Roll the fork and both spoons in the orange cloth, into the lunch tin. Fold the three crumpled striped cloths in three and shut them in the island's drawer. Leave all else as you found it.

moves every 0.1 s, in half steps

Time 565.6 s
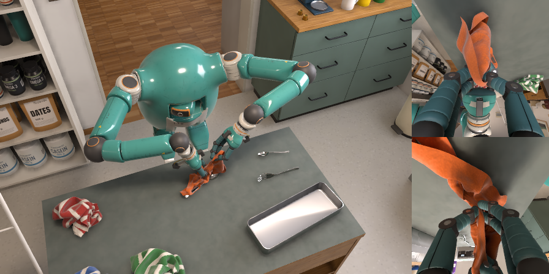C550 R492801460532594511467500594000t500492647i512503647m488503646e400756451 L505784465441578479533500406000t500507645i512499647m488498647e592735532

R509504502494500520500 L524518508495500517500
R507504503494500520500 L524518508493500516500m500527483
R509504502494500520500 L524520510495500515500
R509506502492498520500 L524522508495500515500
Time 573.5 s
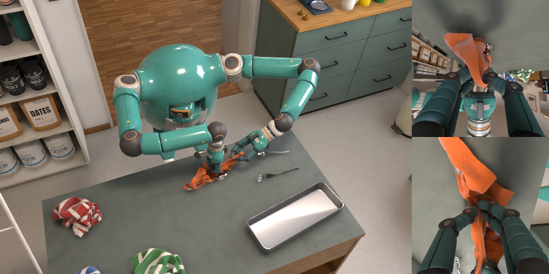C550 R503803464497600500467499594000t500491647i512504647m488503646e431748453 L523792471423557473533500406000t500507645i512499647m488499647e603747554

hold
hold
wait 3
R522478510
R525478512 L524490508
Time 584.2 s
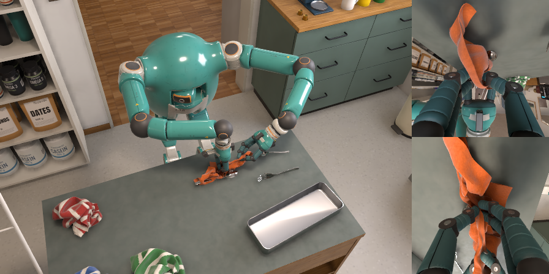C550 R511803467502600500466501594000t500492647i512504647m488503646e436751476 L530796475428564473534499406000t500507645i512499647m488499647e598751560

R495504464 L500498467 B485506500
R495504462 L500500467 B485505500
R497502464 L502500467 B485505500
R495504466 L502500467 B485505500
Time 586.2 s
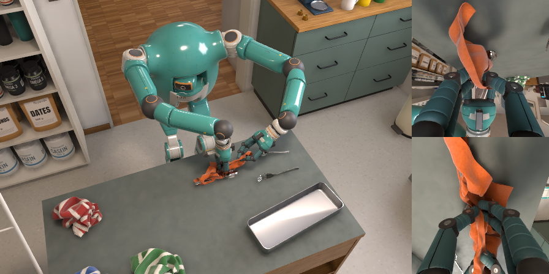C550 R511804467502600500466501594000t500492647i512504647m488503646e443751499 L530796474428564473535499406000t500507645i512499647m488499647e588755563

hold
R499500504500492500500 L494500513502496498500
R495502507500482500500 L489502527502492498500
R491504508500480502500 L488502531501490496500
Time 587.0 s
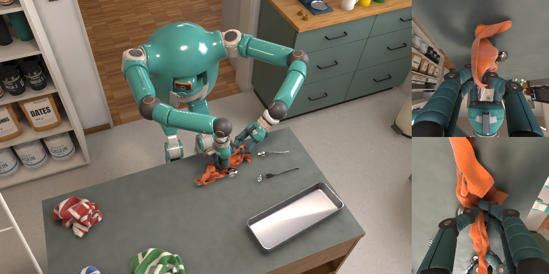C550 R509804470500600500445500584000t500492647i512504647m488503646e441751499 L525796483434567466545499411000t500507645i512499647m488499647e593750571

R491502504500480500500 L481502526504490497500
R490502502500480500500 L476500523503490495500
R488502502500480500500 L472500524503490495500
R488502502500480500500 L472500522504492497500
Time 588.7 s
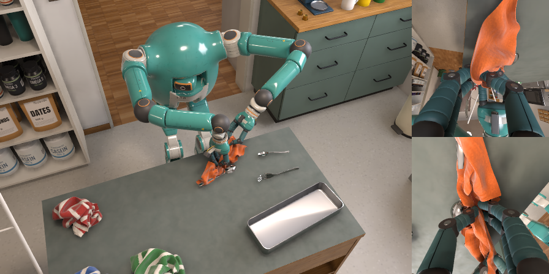C550 R507805475500600499424500566000t500492647i512504646m488504647e436752497 L518797495441570458557499418000t500507645i512499647m488499647e596741578

R510494522 L509498525
R511494524 L509498527
L509498525
R512492522
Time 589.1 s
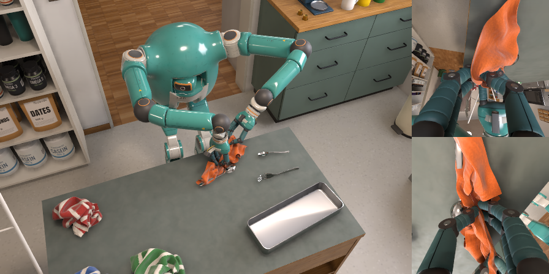C550 R508805475499600498425501566000t500492647i512504646m488504647e436751497 L518797495441569458557499418000t500507645i512499647m488499647e597741580

hold
hold
R513492526 L509496527
R514492530 L512496530
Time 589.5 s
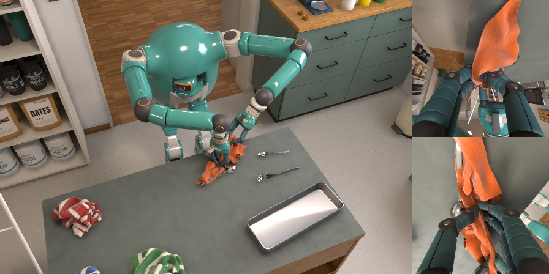C550 R508805476499600498425501566000t500492647i512504646m488505647e436751497 L518797496441569458557499418000t500507645i512499647m488499647e597741580

R517490533 L512496532
R517490533 L512496532
R517490533 L512496532
R516490531 L512496530
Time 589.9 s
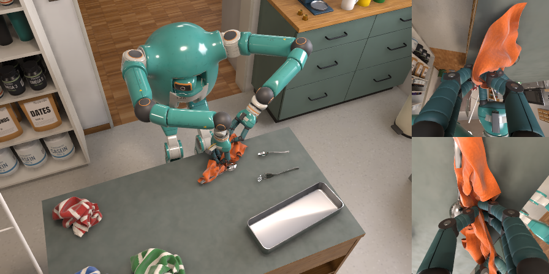C550 R509805478499600498425501566000t500492647i512504646m488504647e437751497 L519797498441569458557499418000t500507645i512499647m488499647e598741582

L512496528
hold
R513492524
hold
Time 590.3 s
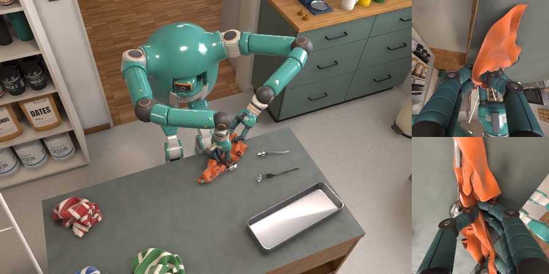C550 R509805478499600498425501566000t500492647i512504646m488504647e437751497 L520797499441569458557499418000t500507645i512499647m488499647e598741583

hold
R514490528 L512498528
R517490533 L513498534
R519490537 L515496536
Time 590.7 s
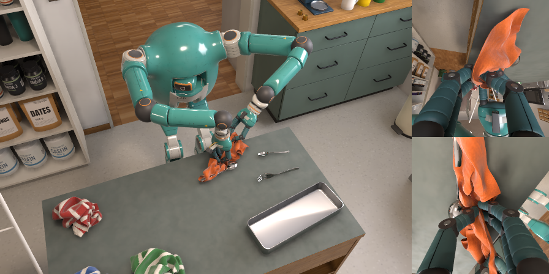C550 R510805480499600498425501566000t500492647i512504646m488505647e437751497 L520797500441569458557499418000t500507645i512499647m488499647e598741584

R519490537 L515496536
R519490537 L515496538
R519490537 L515496538
R520490539 L515496536
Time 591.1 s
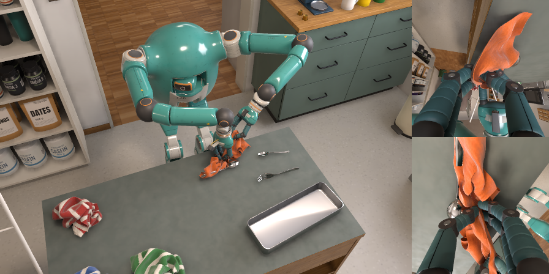C550 R511805483499600498425501566000t500492647i512504646m488505647e438751498 L522797503441569458557499418000t500507645i512499647m488499647e599740587

R517490537 L515496536
R519490537 L515496538
R520490539 L513496538
R520490539 L515496538
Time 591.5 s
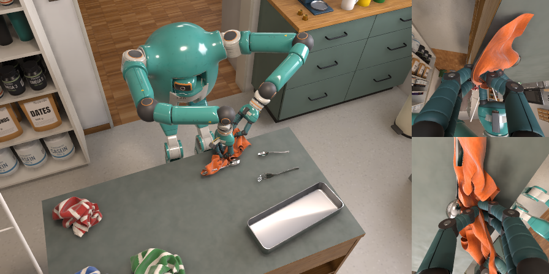C550 R512805486499600498425501566000t500492647i512504646m488505647e439751498 L523797506441569458557499418000t500507645i512499647m488499647e600740591

R519490537 L515496536
R517490533 L512496532
hold
hold
hold
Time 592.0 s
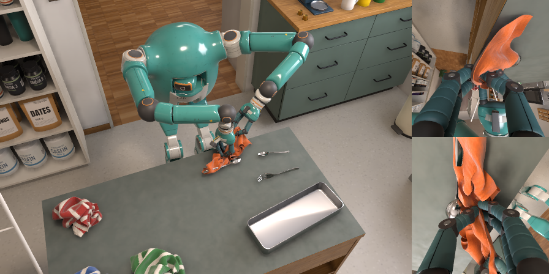C550 R513805487499600498425501566000t500492647i512504646m488505647e440751498 L524796507441570458557499418000t500507645i512499647m488499647e601740593

R516490530 L512496528
R517490535 L515496534
R520488539 L515496538
R520490539 L515496538
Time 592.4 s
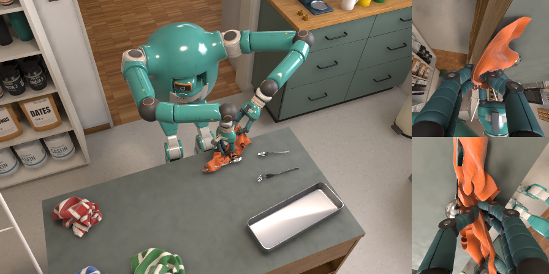C550 R514805489499600498425501566000t500492647i512504646m488505647e440751499 L525796510442570458557499418000t500507645i512499647m488499647e601740595

R520490539 L515496538
R519490537 L515496536
R520488539 L515496536
R520488539 L515496538
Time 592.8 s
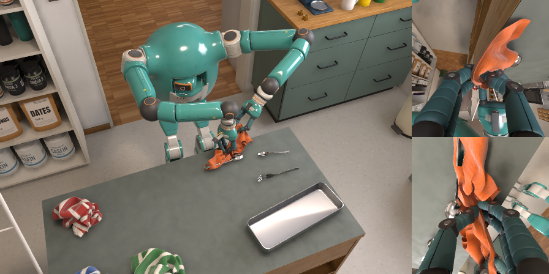C550 R516805492499600498425501566000t500492647i512504646m488505647e442751499 L527796513442570458557499418000t500507645i512499647m488499647e602739598

R520490539 L515496538
R518488539 L513496536
R517488537 L513496536
R519488537 L515496536
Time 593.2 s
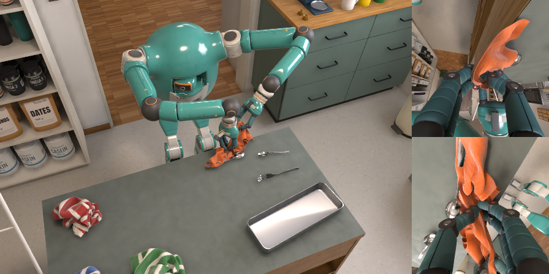C550 R517805495499600498425501566000t500492647i512504646m488505647e443751499 L528796516442570458557499418000t500507645i512499647m488499647e603739602

hold
R514490528 L509496527
hold
hold
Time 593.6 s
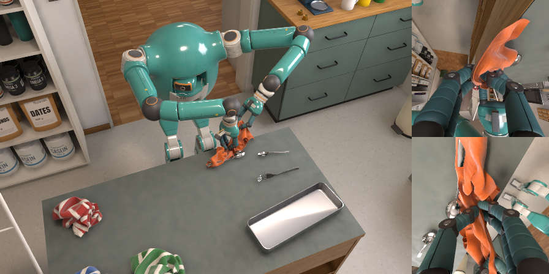C550 R518805496499600498425501566000t500492647i512504646m488505647e443751500 L528796517442570458557499418000t500507645i512499647m488499647e603739603

R515488524504500497500 L517498515504502499500
R519488523504502497500 L526498509506504499500
R521490524506504497500 L530496508506506499500
R523488526506504497500 L532496508504506499500
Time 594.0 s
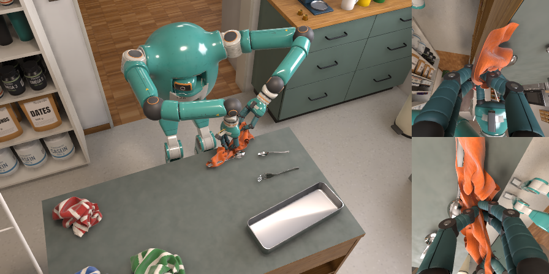C550 R519805496499600499428500569000t500492647i512504646m488504647e445751500 L532796515440570461555500416000t500507645i512499647m488499647e603739603

R524488528506504497500 L532498508504506499500
R526488530506504497500 L531498510504506497500
R528488529505504495500 L531496510502506498500
R528488531505502495500e514492508 L532496510502506500500e499492506
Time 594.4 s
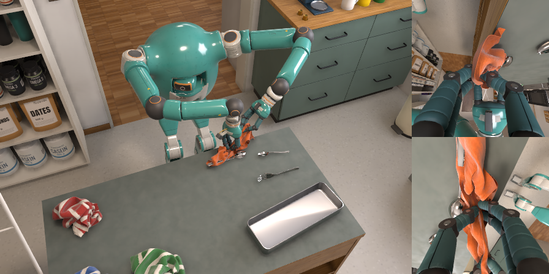C550 R520805496498600499431500573000t500491647i512504646m488504647e447751501 L536796513439570464551500414000t500507645i512499647m488499647e603740602

R529488533505502495500 L533496514504506499500
R531488535505504495500 L533496514504506499500
R533488532505504495500 L534498516504506497500
R535488532505502495500 L534496518502504498500
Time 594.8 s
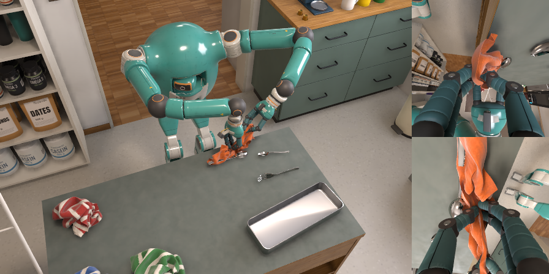C550 R523805497498600500435499576000t500491647i512504647m488504647e449751502 L539797513437571467547501412000t500507645i512499647m488499647e603740602

R535488534505500493500m500475484 L534496520502504498500
R535488536505498493500 L535496522
R535488536 L535494524
R538488537 L535494524
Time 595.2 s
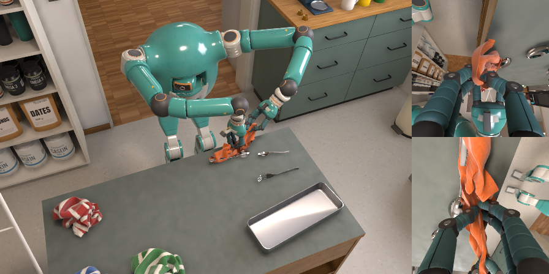C550 R525805499498600500436499577000t500491647i512504647m488504647e452751504 L543796515437571468546501411000t500507645i512499647m488499647e603740604

R538488539 L536496526
R538488539 L536496528
R539488541 L534496528
R537488542 L534494528
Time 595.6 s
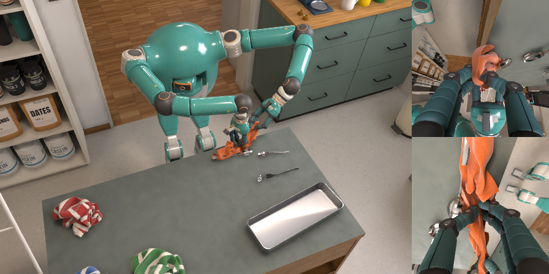C550 R529805502498600500436499577000t500491647i512505647m488504647e455751506 L546796517437571468546501411000t500507645i512499647m488499647e603739607

R539488543 L534494530
R539488543 L533496532
R539486545 L533496534
R537486546 L531496535502500500500
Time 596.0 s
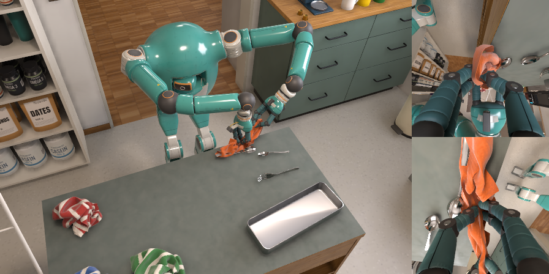C550 R532805505498600500436499577000t500491647i512504647m488504647e459751508 L550796521437571468546501411000t500507645i512499647m488499647e603739611

R532488539 L526496528
hold
hold
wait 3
R524488530 L520496517
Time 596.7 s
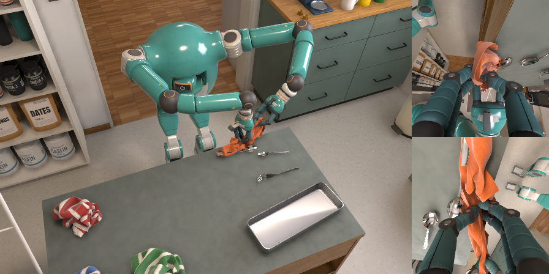C550 R533805506498600500436499577000t500491647i512504647m488504647e460751509 L550796522437571468546501411000t500507645i512499647m488499647e603738613

R529486533 L524496520
R531486535 L527496523
R532488537 L527496523
R529488535 L525496522
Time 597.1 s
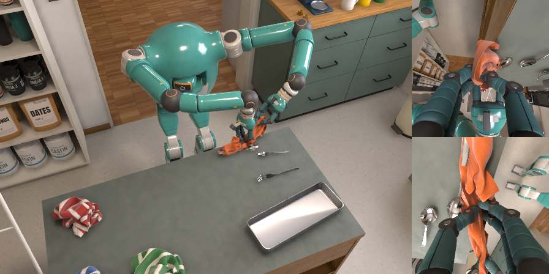C550 R535805508498600500436499577000t500491647i512504647m488504647e462751510 L552796524437571468546501411000t500507645i512499647m488499647e603738615

R529486533 L525496522
R529486535 L525496524
R529488535 L525496524
R529486535 L525496522
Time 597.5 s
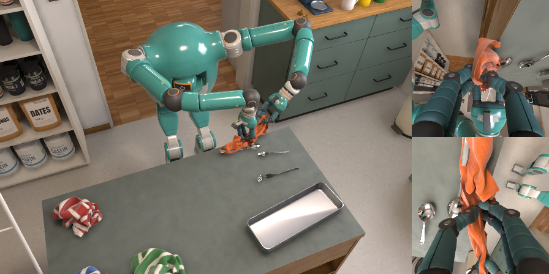C550 R537805510498600500436499577000t500491647i512505647m488504647e463751511 L554796525437571468546501411000t500507645i512499647m488499647e603737617

R529486533 L525496522
R526488532
hold
hold
hold
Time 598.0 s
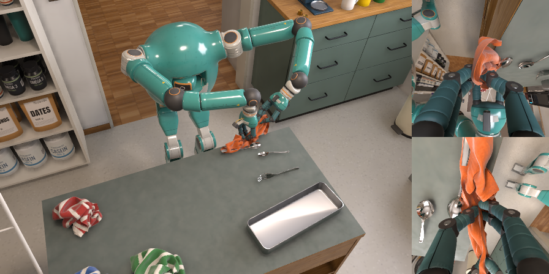C550 R538805510498600500436499577000t500491647i512505647m488504647e464751512 L555796526437571469546501411000t500507645i512499647m488499647e603737618

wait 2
R524486530 L520496517
R529486533 L524496520
R531486535 L527496523
R529486535 L525496524
